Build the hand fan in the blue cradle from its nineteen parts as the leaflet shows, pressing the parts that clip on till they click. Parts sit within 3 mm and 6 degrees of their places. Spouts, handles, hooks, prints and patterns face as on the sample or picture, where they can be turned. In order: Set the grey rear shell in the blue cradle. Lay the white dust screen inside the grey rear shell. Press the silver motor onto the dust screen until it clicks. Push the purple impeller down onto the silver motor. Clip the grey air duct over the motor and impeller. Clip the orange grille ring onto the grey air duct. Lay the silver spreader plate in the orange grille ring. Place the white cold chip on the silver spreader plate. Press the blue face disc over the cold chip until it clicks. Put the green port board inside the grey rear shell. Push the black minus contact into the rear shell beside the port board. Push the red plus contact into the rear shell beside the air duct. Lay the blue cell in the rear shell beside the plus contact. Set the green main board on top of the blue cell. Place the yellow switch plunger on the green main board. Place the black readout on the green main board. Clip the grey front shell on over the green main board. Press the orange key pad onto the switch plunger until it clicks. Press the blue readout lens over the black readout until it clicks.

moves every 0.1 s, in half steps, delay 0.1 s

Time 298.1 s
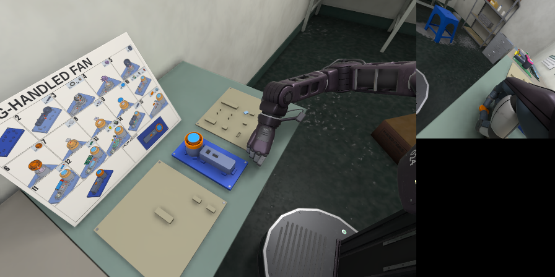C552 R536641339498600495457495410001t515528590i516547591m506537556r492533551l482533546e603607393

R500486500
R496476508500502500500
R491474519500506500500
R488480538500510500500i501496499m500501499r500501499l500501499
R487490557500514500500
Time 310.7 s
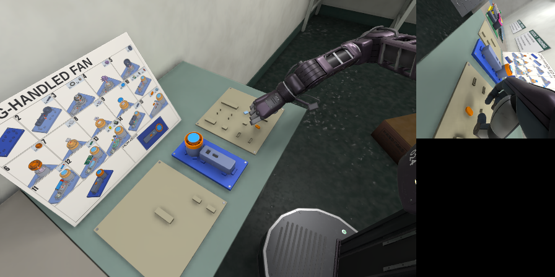C552 R537632371479595523418495443010t515523591i515555591m506537562r492534555l481534549e623587405

R499498498466500478500
R499498498471500481500
R499498498477500485500
R500498497485500489500
hold
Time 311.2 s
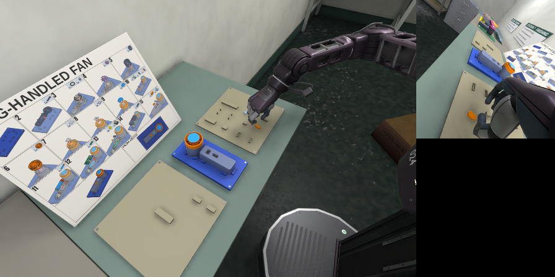C552 R537631370494600499417495444010t515523591i515555591m506537562r492534555l481534549e621586405

hold
hold
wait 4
R502500496
hold
hold
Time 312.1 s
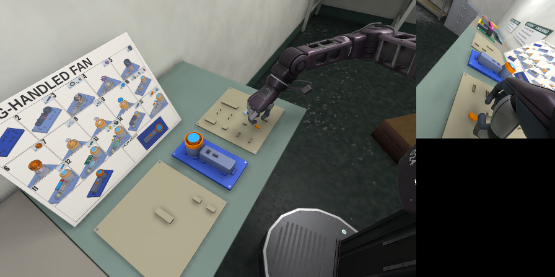C552 R538631370496600497417495444010t515523591i515555591m506537562r492534555l481534549e620586405

hold
R501522502t500501499l501499501
R502542503500498500500t500504499i500497499e503506498
R501548502t500501500i499500500
R500534500t500503499i500497499
R500518497t500506498i501495498m500500497r500500497l500500498
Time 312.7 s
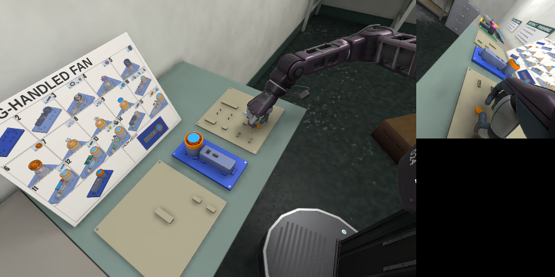C552 R538638370496600497418495443007t515525590i515554591m506537562r492534555l482533550e620588405

Rt500507497i501493497
R500500497t500498501i500502501m499500501r500500501l500500501
Rt500495502m499500502r500500502
Ri499505502m500500502
Rt500503501i500497501m500500501
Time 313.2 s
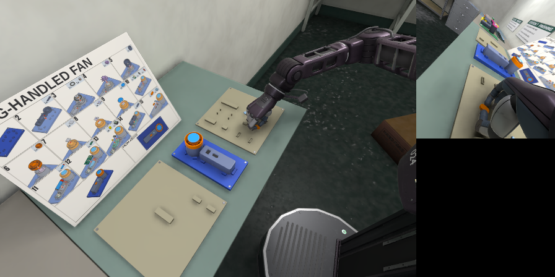C552 R538640370496600497418495443006t515526590i515553591m505537561r492534555l482533550e621589405

hold
Ri501495500
Rt500503500i501495500
Rt500498500i500499500
Rt500500499i500498499m500500499l500500499
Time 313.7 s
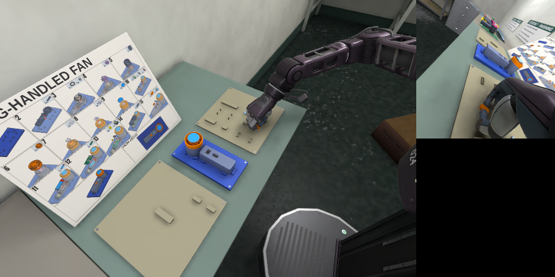C552 R538640370496600497418495444000t515530591i516549592m505537562r492534555l482533550e620589405

Rt500502498i500497498m500500497r500500497l500500498
Rt500504498i500496498l501500498
Rm500500497l501500498
Rm500500497r500500498l501500498
Rr500500498l500500498
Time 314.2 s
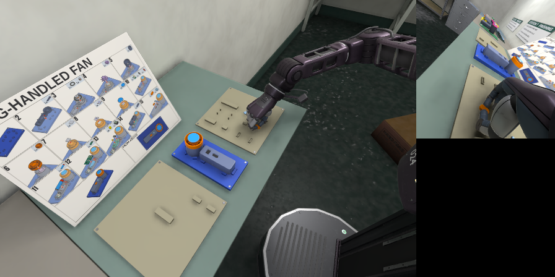C552 R538640370496600497418495444000t515529590i515548591m505537558r492534553l482533548e621589405

Rm500500498r500500498l500500498
hold
hold
R499492498
R498482497500498500500m500501499r500501499l500501499
R484468485500492500500
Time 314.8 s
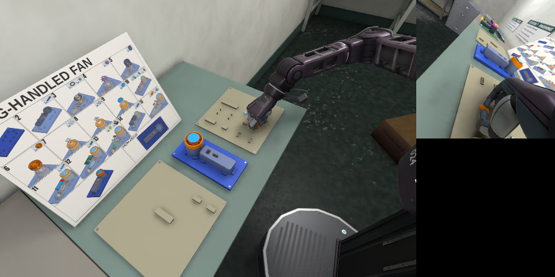C552 R538639370496600497418495443001t515529590i515548591m505537556r492534550l482533545e620588405

R469460468500486500500
R447460447500484500500
R430464432500484500500
R419468423500482500500
R418472421501482502500
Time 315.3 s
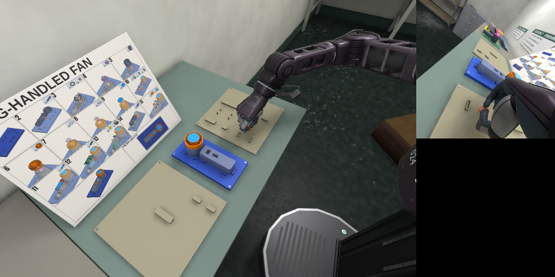C552 R525630358497600496426495433001t514529590i515548591m505538555r492534549l482534545e603591401

R418474421501482502500
R421474422501484502500
R422476423500484500500
R429484430498484501500
R451496449498486501500
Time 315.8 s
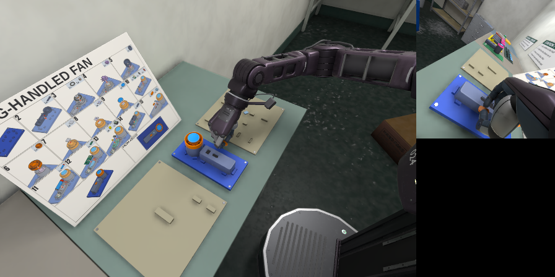C552 R505624340497600496437495423001t514529590i515548591m505538555r492534549l482534545e578591389

R474506472500488503500e469496478
R492506489
R498502497501498502500
R500500497
hold
